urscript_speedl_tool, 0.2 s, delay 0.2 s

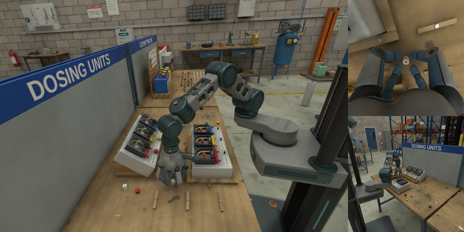R -34 583 535, 0 100 0, -90 0 -43, 36, tips 0 -27 157, 27 0 157, 0 28 157, -27 0 157. Base. Camera 612, -2 46 89, 100 5 0

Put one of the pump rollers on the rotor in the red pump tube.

speedl(in_tool([0.000, 0.004, 0.004, 0.00, 0.00, 0.00]), a=5)
rq_move(217)
set_thumb([0.000, 0.008, 0.000])
set_index([-0.010, 0.000, 0.000])
set_middle([0.000, -0.012, 0.000])
set_ring([0.012, 0.000, 0.000])
set_base([0.000, 0.000, 0.00])
